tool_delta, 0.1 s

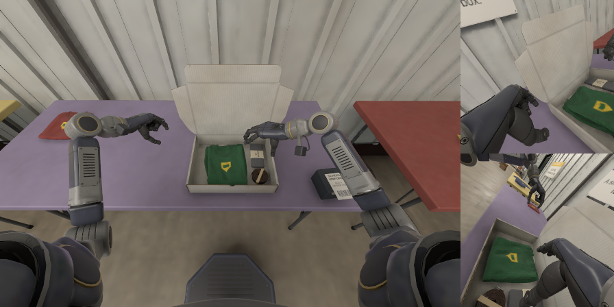R 112 491 410, -22 97 12, -89 -25 38, 96, tips 15 -12 123, 21 101 126, 4 107 125, -12 107 122, -28 104 102. L -267 465 453, 38 91 13, -33 27 -90, 32, tips 15 -14 125, 15 -80 125, 6 -44 74, -10 -40 66, -21 -39 60. Base. Camera 686, 0 79 61, 100 0 0

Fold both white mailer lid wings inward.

R483480474489499507500t500500500i500503499m500500500l500500500 L494496490501504494501t500500500i500500500m500500500r500500500l501500499 B500500500
